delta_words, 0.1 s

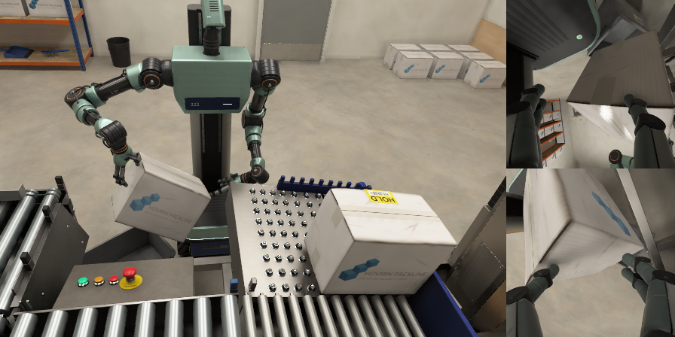R -444 929 1109, 4 97 22, -31 23 -92, 92, tips 0 -55 145, 12 54 147, -12 54 146. L -102 1128 1260, -85 52 10, -26 -25 -93, 117, tips 0 60 150, 12 -74 147, -12 -74 147. Camera 1613, 4 62 79, 100 -7 0

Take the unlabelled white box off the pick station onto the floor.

R right 9 down 4 near 1 tipnear 2 cw 3 open 19t500481497i500500500m500500501 L left 22 down 5 near 6 tipnear 3 cw 3 tipleft 5 open 9t500529487m500501501
